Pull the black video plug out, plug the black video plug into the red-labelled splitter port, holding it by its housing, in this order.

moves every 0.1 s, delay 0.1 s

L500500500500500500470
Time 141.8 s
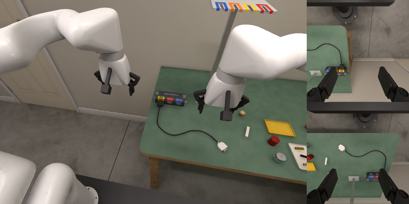C546 R556607338500600500402500518089e606552244 L468605363500600500402500518089e392560291

L505504505
L514510513
L524518522
L531523528
L534528532
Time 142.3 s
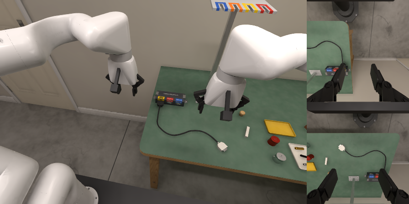C546 R556607338500600500402500518089e606552244 L475610369500600500402500518059e398557294

L536530533
L535532532500501499500
L533529531501501499500
L533529532502500499500e603512485
L534533533e584524502
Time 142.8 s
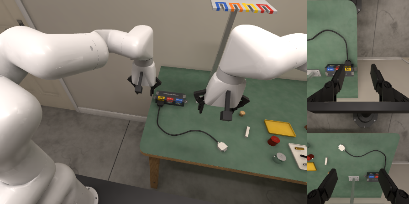C546 R556607338500600500402500518089e606552245 L493625386499600499402499519059e437551294

L528541533e558527518
L527542530e539525525
L526544526e528523527
L520547524501500499500e519522526
L515545518e514518522
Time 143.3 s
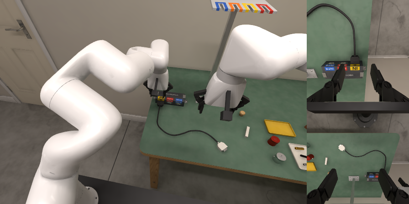C546 R556607338500600500402500518089e606552244 L508646401499600499402499519059e468565302

L510539512e507513517
L505525506e501506511
L501511503
hold
hold
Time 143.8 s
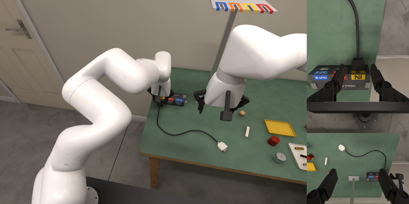C546 R556607338500600500402500518089e606552244 L512660405499600500402499519059e472571310

L499502501
L500510505
L500519508500499500500
L500524507
L501521505e499506511
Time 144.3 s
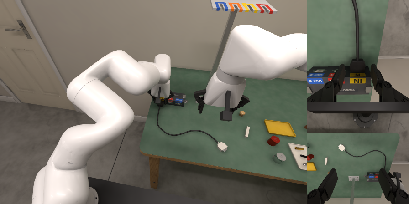C546 R556607338500600500402500518089e606552244 L511666407500600500402500518059e473573312

L500517504e496503510
L500512501e497501506
L501506499
hold
hold
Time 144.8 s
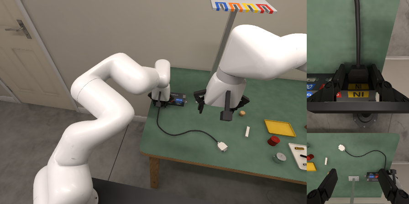C546 R556607338500600500402500518089e606552244 L512672409500600500402500518059e473575316

hold
L500500500500500500460
L500500500500500500460
L500500500500500500460
L500500500500500500460
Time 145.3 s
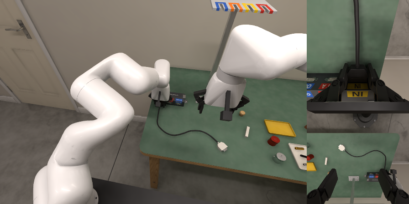C546 R556607338500600500402500518089e606552244 L512672409500600500402500518039e473575316

L499501500500500500490
L499501500500500500490
L499501500500500500490
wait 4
L499500498
L499500495
L498500492
L497500488
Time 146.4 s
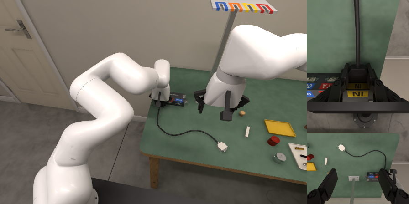C546 R556607338500600500402500518089e606552244 L512672408500600501402500519039e472574316

L497500486
L497500486
hold
L501499498
L501500499
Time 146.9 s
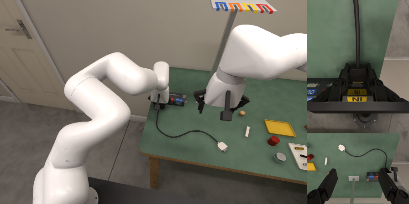C546 R556607338500600500402500518089e606552244 L510672404500600500402500518039e471572313

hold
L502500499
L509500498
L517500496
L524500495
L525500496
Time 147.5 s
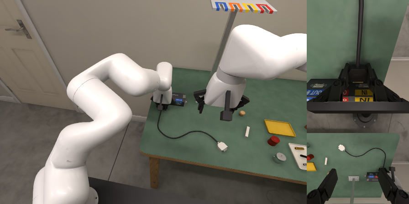C546 R556607338500600500402500518089e606552244 L515672402500600500402500519039e472572313

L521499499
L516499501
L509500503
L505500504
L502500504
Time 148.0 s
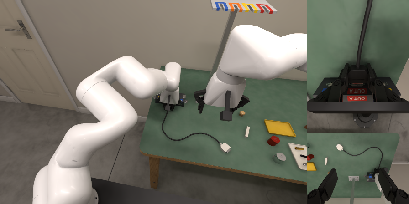C546 R556607338500600500402500518089e606552244 L524672403500600500402500519039e475576314

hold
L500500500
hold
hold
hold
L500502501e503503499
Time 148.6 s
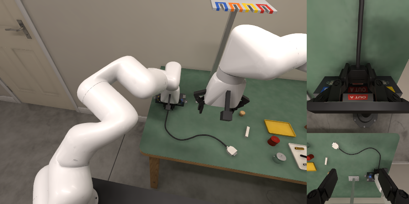C546 R556607338500600500402500518089e606552244 L524672403500600500402500518039e476577315

L500504501
hold
hold
hold
L501501502
L501501504
